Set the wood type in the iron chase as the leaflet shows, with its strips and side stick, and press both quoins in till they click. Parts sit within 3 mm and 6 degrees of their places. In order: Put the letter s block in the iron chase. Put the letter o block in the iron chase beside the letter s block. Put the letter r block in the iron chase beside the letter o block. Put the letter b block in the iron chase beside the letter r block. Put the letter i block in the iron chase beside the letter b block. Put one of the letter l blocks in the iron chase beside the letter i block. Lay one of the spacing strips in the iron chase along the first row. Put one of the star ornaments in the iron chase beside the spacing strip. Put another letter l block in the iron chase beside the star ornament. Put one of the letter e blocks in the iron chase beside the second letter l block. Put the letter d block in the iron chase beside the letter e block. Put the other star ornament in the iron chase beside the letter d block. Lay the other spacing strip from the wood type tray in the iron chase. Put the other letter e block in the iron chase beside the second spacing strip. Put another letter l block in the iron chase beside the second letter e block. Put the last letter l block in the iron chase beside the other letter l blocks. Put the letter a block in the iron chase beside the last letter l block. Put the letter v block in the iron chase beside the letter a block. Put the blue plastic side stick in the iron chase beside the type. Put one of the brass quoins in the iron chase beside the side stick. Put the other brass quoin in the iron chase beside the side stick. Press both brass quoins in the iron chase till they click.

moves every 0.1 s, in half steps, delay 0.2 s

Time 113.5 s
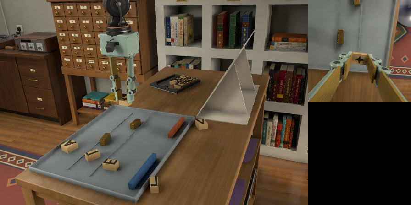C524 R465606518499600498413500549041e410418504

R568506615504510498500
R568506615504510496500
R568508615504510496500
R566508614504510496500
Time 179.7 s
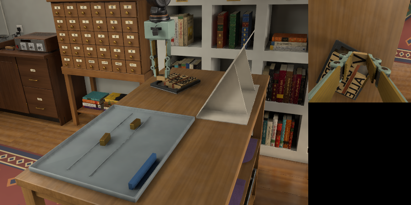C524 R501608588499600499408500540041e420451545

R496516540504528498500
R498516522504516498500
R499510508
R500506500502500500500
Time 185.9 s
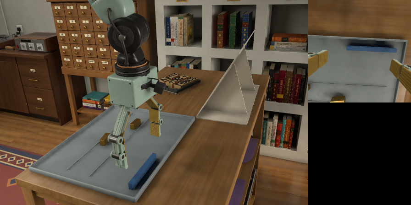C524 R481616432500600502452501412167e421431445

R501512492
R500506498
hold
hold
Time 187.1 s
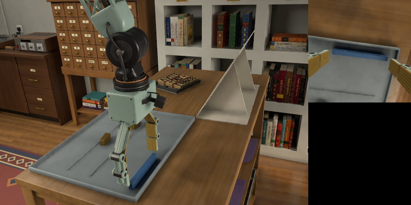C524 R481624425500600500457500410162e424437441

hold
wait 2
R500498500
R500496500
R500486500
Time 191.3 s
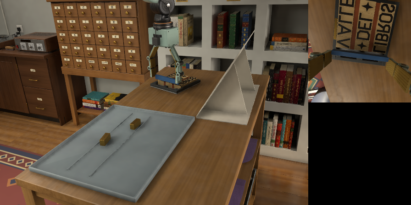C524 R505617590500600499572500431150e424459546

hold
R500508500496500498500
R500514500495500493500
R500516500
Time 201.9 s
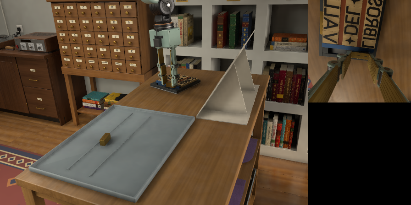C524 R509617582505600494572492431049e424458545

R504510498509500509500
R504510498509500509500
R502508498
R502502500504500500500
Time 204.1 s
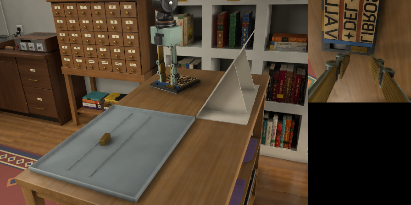C524 R507613577501600500569499427056e425454539

R434488386500532504500
R432490383500534504500
R432492383498532504500
R432494383498532504500
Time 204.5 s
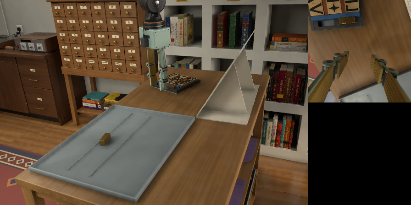C524 R494610554502600501551500414066e420439527

R432498383497532506500
R434498384497532506500
R434502384495532506500
R432502383496532504500
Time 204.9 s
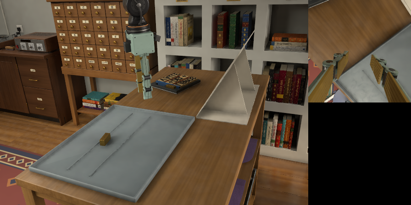C524 R480609530502600502529501404066e416427512

R432504383498532504500
R434504384498532504500
R434506384497532506500
R434506384496532504500
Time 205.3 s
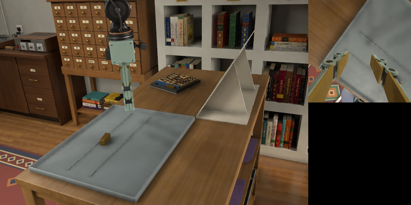C524 R466609505502600502506502400066e413419497

R434508386496532504500
R443510402496528504500
R455512422498522504500
R471516447498514504500
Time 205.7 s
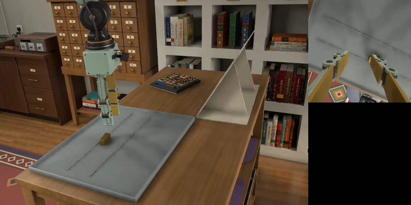C524 R454610484502600502485502401066e411415481

R483516466496508504500
R493514487496504504500
R496510496
hold
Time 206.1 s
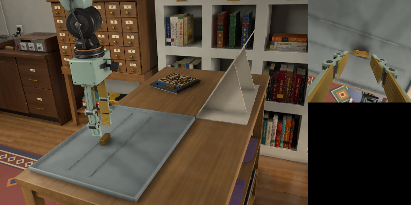C524 R447613471501600501473501404066e411416471

hold
hold
R500512500
R500522502500500500496
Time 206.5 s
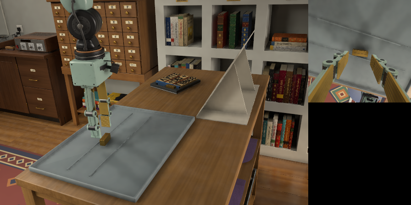C524 R447614470500600500473500404066e412417471

R500528502
R500526500
R500518500
R500508500500500500483
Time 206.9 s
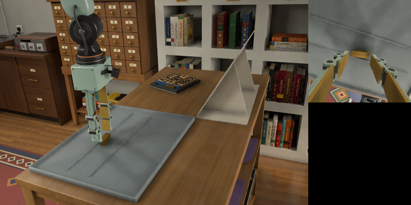C524 R447619471500600500473500404061e415420472

R500500500
hold
hold
hold
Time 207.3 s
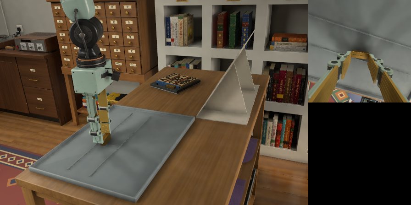C524 R447620471499600500473500404049e417422472

R500498500
R500496500
R500486500
R500474500
R498464500
R500460502
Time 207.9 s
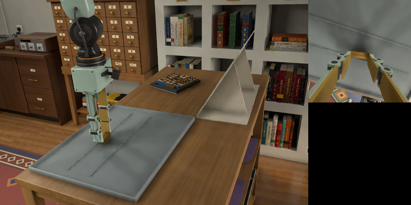C524 R447619471500600500473500404049e416421472

R507462515500496500500
R515468536500490500500
R530478569500482500500
R541484598500476500500
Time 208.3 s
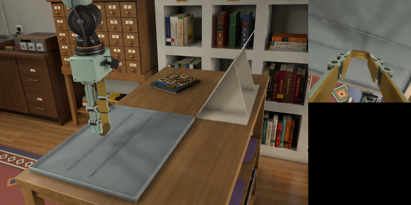C524 R447611473500600500475500403049e410415473

R549488619500472500500
R553490627502468500500
R554492630502468498500
R554496630504468498500
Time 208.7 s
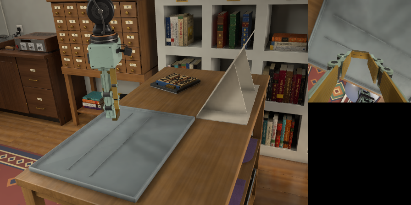C524 R455608490499600499490499401049e409414487

R552498629506468497500
R552500629506468497500
R552500629504468496500
R554502629504468498500
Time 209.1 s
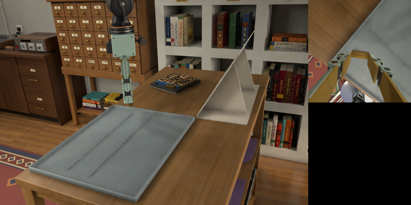C524 R467606521499600498517498401049e411419505

R554504630504468498500
R554506630506468497500
R554508630506468497500
R555508628504468496500
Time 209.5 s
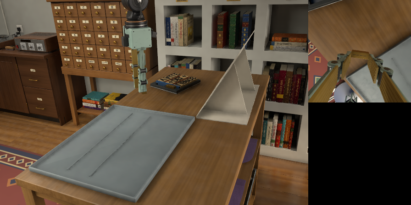C524 R478607548498600498540499408049e413427522

R554510630504468496500
R553510625504468496500
R546512609506472497500
R538514588506478497500
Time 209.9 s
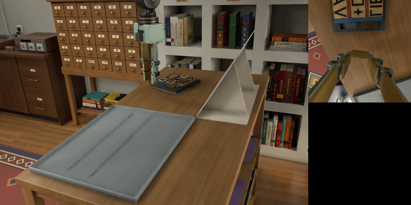C524 R489608576498600498560499420049e416439537

R527516559507486495500
R517516534504492496500
R507512513504496496500
R504508502
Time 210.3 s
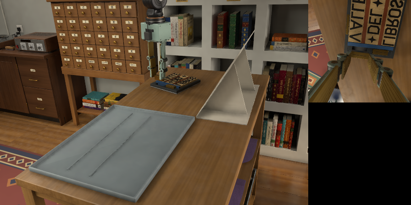C524 R496611592499600498571500429049e418451547

hold
hold
hold
hold
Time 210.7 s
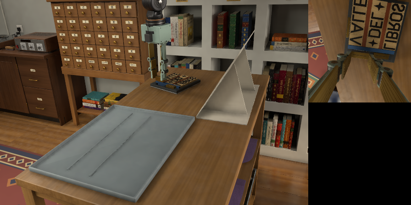C524 R497613594500600500572500430049e419452548

R498506500493500493500
R496512502487500489500
R497516506489500489500
R501514506
R502510502
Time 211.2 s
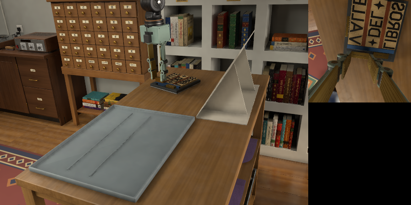C524 R497614593504600496572495430049e417452550

R502508502
R500506504
R500506504
R502506502502500500500
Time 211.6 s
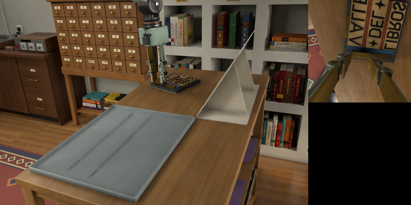C524 R497616594506600494572491431049e417454553

R502508502504500502500
R504510500508500505500
R504510498511500507500
R504508498509500507500
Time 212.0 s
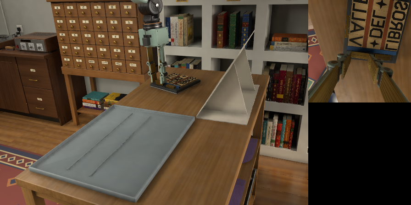C524 R496618594505600494571492430049e418455553

R502506498506500505500
R502502500
hold
hold
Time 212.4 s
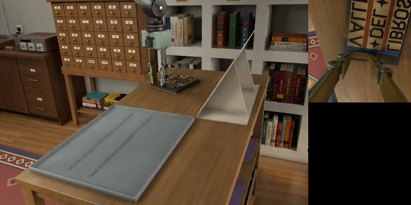C524 R497620594500600499572499430049e421457550

R502500502502500500514
R502500502502500500506
hold
hold
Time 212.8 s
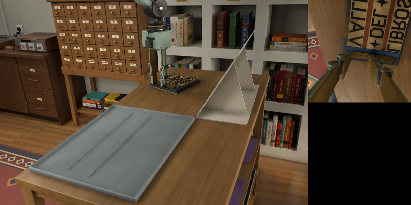C524 R497620594499600500572500430049e421457549

hold
R500498498
R498492498
R498484500
R502482500
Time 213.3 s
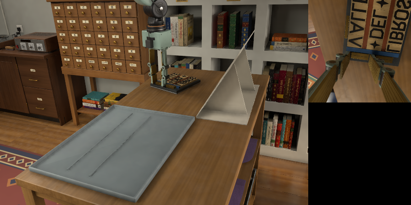C524 R497620594500600500572500430055e421457549

R506484499
R517490490
R532496481
R538502479
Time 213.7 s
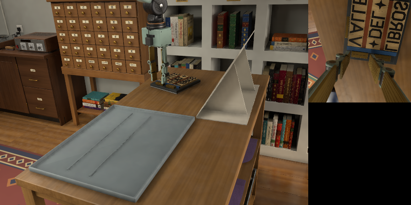C524 R498617594500600500572500430055e420455548

R532506485500500500500
R519508492
R507512495
R500514498
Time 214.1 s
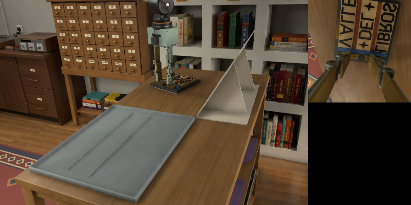C524 R504616590499600500572501430055e424458546

R500514500
R500512500
R500514502
R500516502
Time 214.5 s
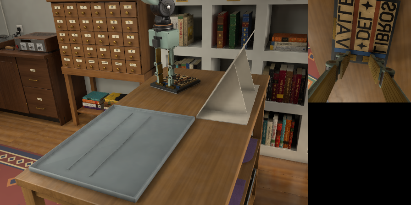C524 R505619589500600500572500430056e424460546

hold
hold
hold
R500506500
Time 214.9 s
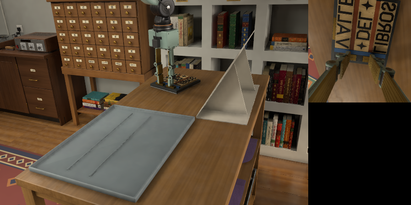C524 R505619589500600500572500430055e424460546

R500494500
R500478500
R505458507500500500540
R529436531500500500540
R555424555500500500540
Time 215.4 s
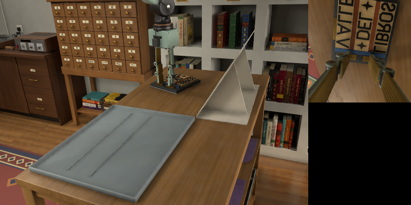C524 R505617589500600500572500430055e424459546

R562428564500500502540
R553448555500500500540
R531476533500500500540
R509492513500500498540
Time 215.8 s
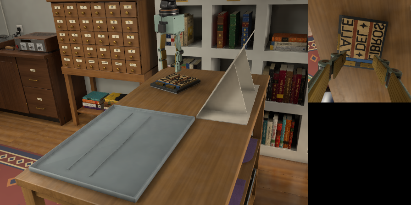C524 R514602599500600500572500430086e424461548

R502500502502500498540
R500500500502500498540
R502500500500500498540
R500500500
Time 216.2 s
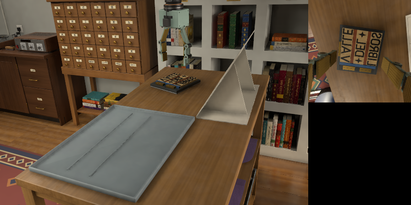C524 R518599603499600500572500430136e425466550

hold
hold
hold
hold
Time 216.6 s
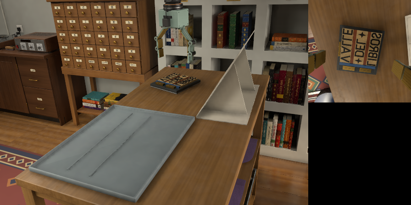C524 R518599603500600500572500430176e425465550

hold
hold
hold
hold
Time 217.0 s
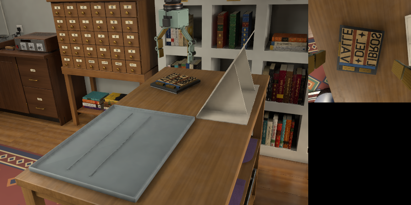C524 R518599603500600500572500430176e425465550

hold
hold
